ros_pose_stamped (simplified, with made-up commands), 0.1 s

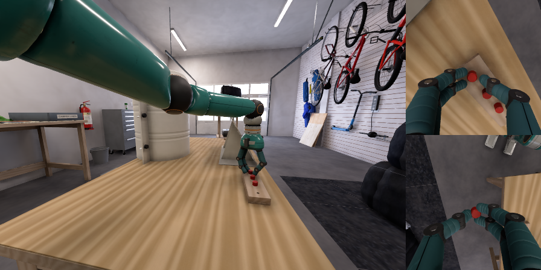R 471 -155 822, 1 1 -100, -36 93 0, 4, tips 0 -10 145, 12 13 146, -12 8 146. L 682 181 658, 1 -1 -100, -26 -96 1, 19, tips 0 19 145, 12 -18 146, -12 -18 146. Base. Head 34 9. Camera 162 52 877, 82 56 -15, 56 -83 0
right_pose: {position: {x: 0.4707, y: -0.1546, z: 0.8216}, orientation: {x: -0.183, y: 0.983, z: 0.003, w: 0.004}}
right_gripper: {position: 0.0035}
right_thumb: {thumb_x: 0.0000, thumb_y: -0.0100, thumb_z: 0.1446}
right_index: {index_x: 0.0115, index_y: 0.0129, index_z: 0.1457}
right_middle: {middle_x: -0.0115, middle_y: 0.0084, middle_z: 0.1456}
left_pose: {position: {x: 0.6824, y: 0.1810, z: 0.6583}, orientation: {x: 0.991, y: -0.133, z: 0.005, w: 0.005}}
left_gripper: {position: 0.0195}
left_thumb: {thumb_x: 0.0000, thumb_y: 0.0186, thumb_z: 0.1452}
left_index: {index_x: 0.0115, index_y: -0.0179, index_z: 0.1462}
left_middle: {middle_x: -0.0115, middle_y: -0.0180, middle_z: 0.1459}
base: {forward: 0.0000, left: 0.0000, turn_left: 0.000}
head: {pan: 0.599, tilt: 0.155}

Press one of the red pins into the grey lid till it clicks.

right_pose: {position: {x: 0.4712, y: -0.1545, z: 0.8212}, orientation: {x: -0.183, y: 0.983, z: 0.003, w: 0.003}}
right_gripper: {position: 0.0000}
right_thumb: {thumb_x: 0.0000, thumb_y: 0.0088, thumb_z: 0.1351}
right_index: {index_x: 0.0115, index_y: -0.0087, index_z: 0.1343}
right_middle: {middle_x: -0.0115, middle_y: -0.0007, middle_z: 0.1416}
left_pose: {position: {x: 0.6823, y: 0.1811, z: 0.6542}, orientation: {x: 0.991, y: -0.133, z: 0.005, w: 0.004}}
left_gripper: {position: 0.0167}
left_thumb: {thumb_x: 0.0000, thumb_y: 0.0156, thumb_z: 0.1462}
left_index: {index_x: 0.0115, index_y: -0.0149, index_z: 0.1473}
left_middle: {middle_x: -0.0115, middle_y: -0.0160, middle_z: 0.1470}
base: {forward: -0.0001, left: 0.0001, turn_left: 0.000}
head: {pan: 0.598, tilt: 0.155}
